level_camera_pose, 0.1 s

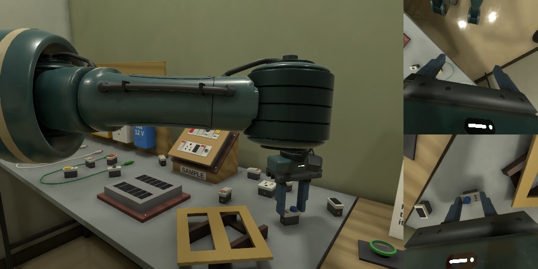R 203 295 554, 0 100 0, -96 0 -27, 42. L -587 88 616, 0 100 0, -100 0 -1, 110. Base. Camera 1116, 0 22 97, 100 0 0
R551574389500600500404500473042 L353522404500600500400500499110 B500500500

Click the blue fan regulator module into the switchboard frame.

R551574389500600500404500473031
